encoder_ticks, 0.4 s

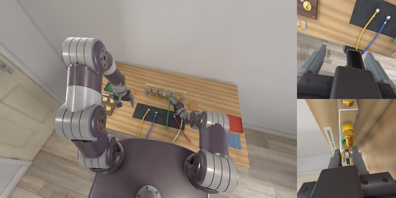R joints 7 92 50 20 -47 -68 95, 586 -98 77, 79 59 -15, -3 -21 -98, 28. L joints 6 16 31 111 0 22 -6, 379 220 281, 0 0 -100, 0 -100 0, 94. Torso joints 934. Camera 13 10 946, 54 8 -84, 15 -99 0
2124,3090,2616,2273,1511,1271,3132,28,2112,2233,2396,3310,2049,2301,1983,94,934

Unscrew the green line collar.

2125,3097,2611,2269,1511,1268,3131,0,2112,2233,2396,3309,2048,2302,1984,94,934
